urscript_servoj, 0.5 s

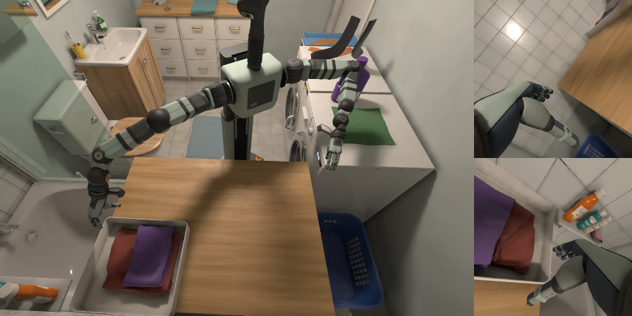R joints 126 59 -66 41 -42 -26 30, 310 -795 970, -1 13 -99, 47 -87 -12, 81, tips 12 -11 103, 18 89 104, 3 90 105, -11 90 102. L joints 94 70 70 120 11 8 -94, 506 158 960, 32 -30 -90, -65 63 -43, 81, tips 12 10 103, 18 -89 104, 3 -89 106, -10 -90 102. Torso joints 741. Base. Camera 836 -495 1821, -52 27 -81, 46 89 0
servoj([2.1985, 1.0298, -1.1504, 0.7160, -0.7289, -0.4577, 0.5238]) # right
rq_move(0) # right
set_thumb([0.012, -0.011, 0.103]) # right
set_index([0.018, 0.089, 0.104]) # right
set_middle([0.003, 0.090, 0.105]) # right
set_ring([-0.011, 0.090, 0.102]) # right
servoj([1.6350, 1.2152, 1.2172, 2.0930, 0.1969, 0.1424, -1.6476]) # left
rq_move(0) # left
set_thumb([0.012, 0.010, 0.103]) # left
set_index([0.018, -0.089, 0.104]) # left
set_middle([0.003, -0.089, 0.106]) # left
set_ring([-0.010, -0.090, 0.102]) # left
set_torso([0.741])
set_base([0.000, 0.000, 0.0000])

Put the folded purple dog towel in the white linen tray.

servoj([2.3480, 1.0470, -1.1893, 0.8040, -0.6644, -0.5166, 0.7010]) # right
set_ring([-0.011, 0.089, 0.102]) # right
set_thumb([0.012, 0.011, 0.104]) # left
set_middle([0.003, -0.090, 0.106]) # left
